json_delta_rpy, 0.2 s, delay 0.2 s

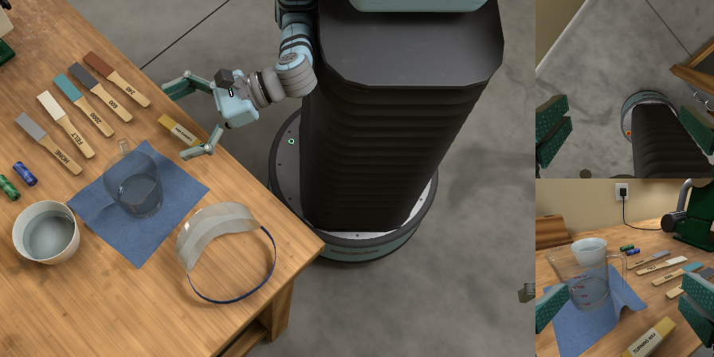R 246 -416 113, 26 -92 -29, -97 -26 -3, 120. L 552 212 125, 0 0 -100, 0 -100 0, 120. Camera 769 -244 1096, -39 0 -92, -1 100 0

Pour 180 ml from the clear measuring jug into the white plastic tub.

{"done": true}
